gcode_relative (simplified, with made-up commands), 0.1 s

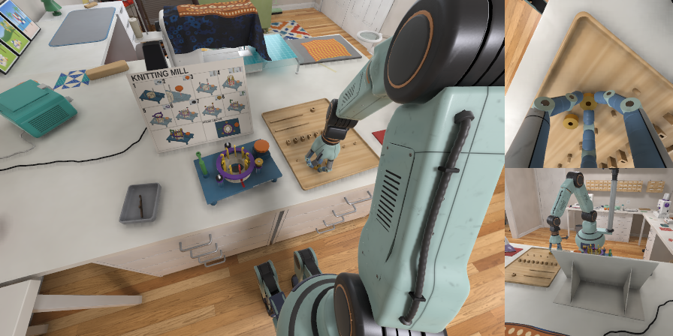R 379 -175 27, 0 0 -100, 99 11 0, 22, tips 0 -19 147, 15 9 147, -17 10 146. Camera 50 189 642, 53 -16 -83, -30 -96 0

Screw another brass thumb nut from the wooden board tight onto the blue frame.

G91 G1 X3.6 Y7.9 Z12.2 A0.0 B0.0 C2.2 S6.9
